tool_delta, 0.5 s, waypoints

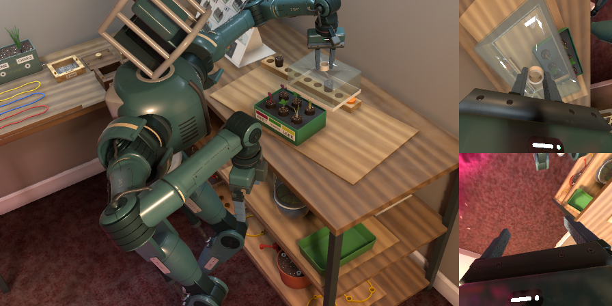R -20 890 823, 0 100 0, 31 0 95, 110. L 238 924 1416, 1 100 0, -100 1 5, 31. Base. Camera 1191, -5 67 74, 100 7 0

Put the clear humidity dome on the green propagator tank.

R500500500500500500500 L480608514499499500497 B500500500
